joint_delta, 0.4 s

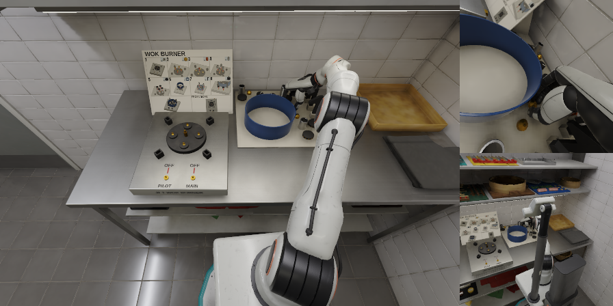R joints 27 59 50 19 69 -99, 799 -239 29, -1 0 -100, 81 58 -1, 18, tips 21 45 177, 34 85 178, 9 84 178, -14 58 86, -31 58 78. Torso joints 512. Base. Camera 16 148 711, 60 -6 -80, -10 -100 0

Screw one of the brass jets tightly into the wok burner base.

R501472489479536511485t500507499i500498500m500498499r499502499l500500500
